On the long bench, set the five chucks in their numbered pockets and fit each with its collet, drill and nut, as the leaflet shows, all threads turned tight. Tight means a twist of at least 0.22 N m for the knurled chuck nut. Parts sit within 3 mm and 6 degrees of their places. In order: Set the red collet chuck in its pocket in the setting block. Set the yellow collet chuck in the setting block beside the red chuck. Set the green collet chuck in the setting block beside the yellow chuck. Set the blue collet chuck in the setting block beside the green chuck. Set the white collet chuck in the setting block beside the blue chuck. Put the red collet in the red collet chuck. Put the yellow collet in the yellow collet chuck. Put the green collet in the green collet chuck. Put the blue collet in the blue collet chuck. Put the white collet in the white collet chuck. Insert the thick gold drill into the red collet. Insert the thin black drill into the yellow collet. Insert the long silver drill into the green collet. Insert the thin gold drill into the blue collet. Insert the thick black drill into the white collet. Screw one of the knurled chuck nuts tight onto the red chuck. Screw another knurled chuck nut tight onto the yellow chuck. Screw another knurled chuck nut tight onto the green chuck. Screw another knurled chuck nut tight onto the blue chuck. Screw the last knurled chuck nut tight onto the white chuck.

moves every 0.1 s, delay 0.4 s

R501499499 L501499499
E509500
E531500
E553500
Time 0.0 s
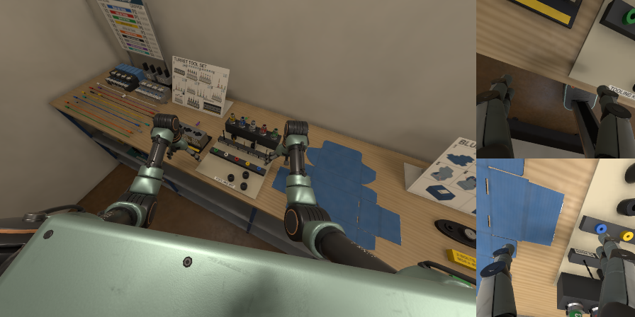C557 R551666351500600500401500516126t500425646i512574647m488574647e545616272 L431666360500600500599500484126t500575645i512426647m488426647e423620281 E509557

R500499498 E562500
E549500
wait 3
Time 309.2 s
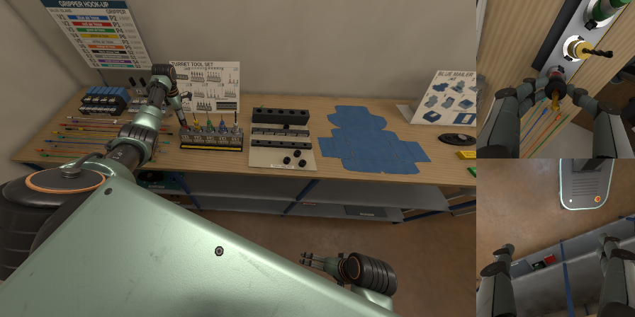C557 R575673245500600501409500542126t500425646i512574647m488574647e551618169 L427643404500600500534500406026t500524645i512481646m488479646e424593325 E524557

L499499499500557500500
L499499499500558500500
L499499499500557500500
L499499499501558500500
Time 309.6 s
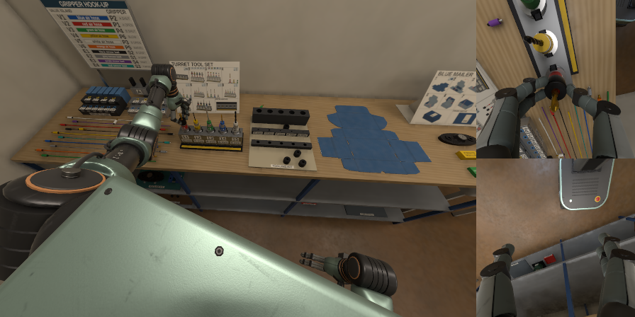C557 R575673245500600501409500542126t500425646i512574647m488574647e551618169 L427643404500600500452500412026t500523645i512481646m488479646e423594325 E524557

L499499500501557500500
L499499500501557500500
L500499500500558501500
L500499500500557501500
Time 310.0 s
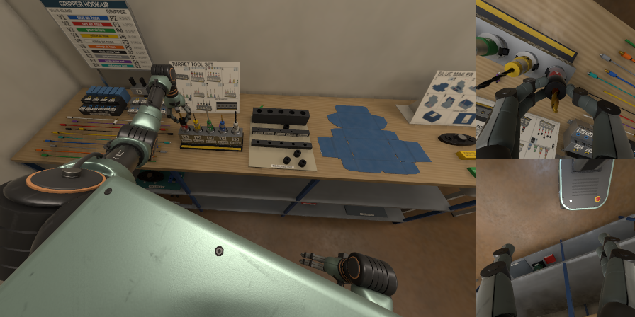C557 R575673245500600501409500542126t500425646i512574647m488574647e551618169 L426643403500600500403500476026t500523645i512481646m488479647e423594325 E524557

L500499500501557500500
L500499500501557500500
L500499500501546500500
L501499500500524500500
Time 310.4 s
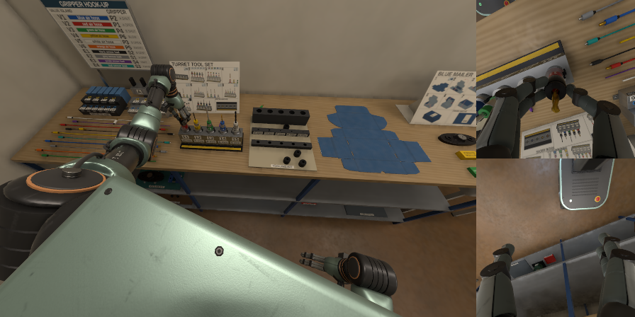C557 R575673246500600501409500542126t500425646i512574647m488574647e551618170 L426643404500600500417500556026t500523645i512481646m488479647e423594325 E524557

Lt500479492i500515494m500518493
Lt500478491i500516494m500519493
Lt500477490i500517493m500520492
Lt500488496i500509497m500510497
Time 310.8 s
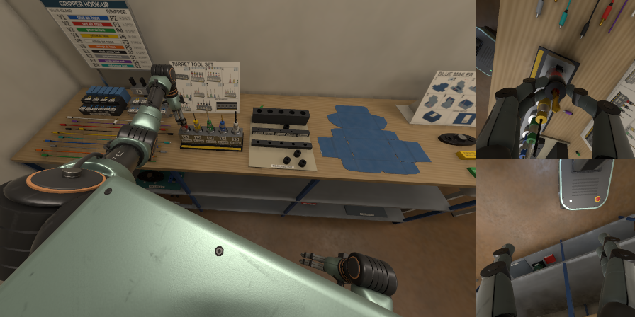C557 R575673245500600501409500542126t500425646i512574647m488574647e551618169 L426643404500600500478500598026t500523645i512481646m488479647e423594325 E524557

Lt500500501i500501500m500501500
Lt500502500i500499500m500499500
L501499500500499500500t500503500i500498500m500498500
L501499500500487500500t500503500i500497500m500497500
L501499499500466500500t500503500
L500498498501450500500t500500499i500498500
L500498498500444500500t500499500
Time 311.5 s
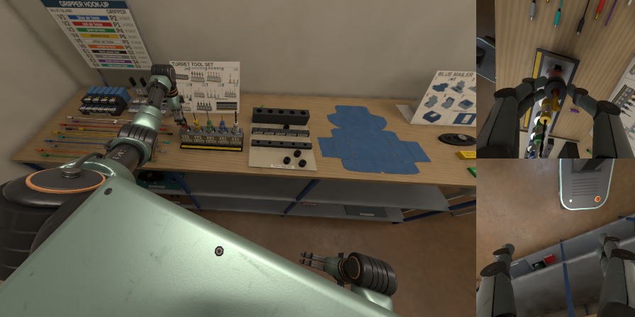C557 R575673246500600501409500542126t500425646i512574647m488574647e551618170 L426643404500600500484500599029t500525645i512479646m488477647e424593325 E524557

L500499498500444500500t500499500
L501499498500442500500i500498500m500498500
L501499498500443500500t500501501i500498500
L501498498500442500500i500498500
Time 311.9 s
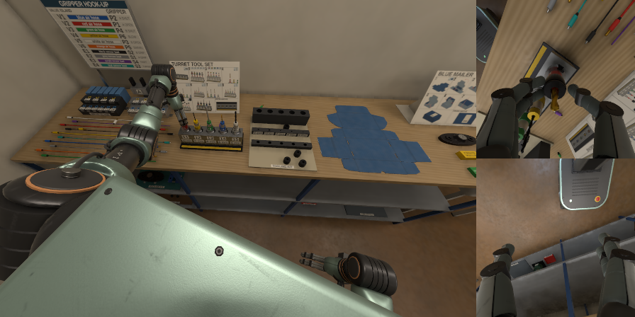C557 R575673245500600501409500542126t500425646i512574647m488574647e551618169 L426643404500600500445500583035t500528645i512476647m488474647e424593324 E524557

L501499498500442500500t500501500
L500499499500443500500t500501500i500499500
L500498499500442500500
L501498499500442500500
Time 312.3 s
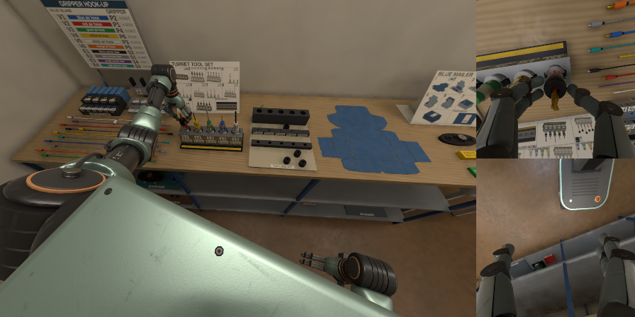C557 R575673245500600501409500542126t500425646i512574647m488574647e551618169 L426643404500600500401500516036t500527645i512474647m488473647e424594324 E524557

L501499499500443500500
L500499499500443500500
L500498499500442500500
L500498499500444500500
